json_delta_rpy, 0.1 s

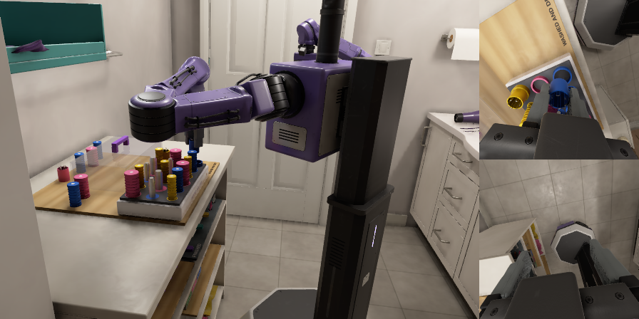R 353 -373 1062, 0 0 -100, -83 -55 0, 94. L 334 252 933, 0 1 -100, -100 3 0, 31. Camera -467 946 1266, 62 -70 -34, -74 -67 4

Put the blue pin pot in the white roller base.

{"left": {"position": {"x": -0.2, "y": -0.1, "z": -1.4}, "rotation": {"roll": 0.1, "pitch": -0.3, "yaw": -0.3}, "grip": 0.26}}
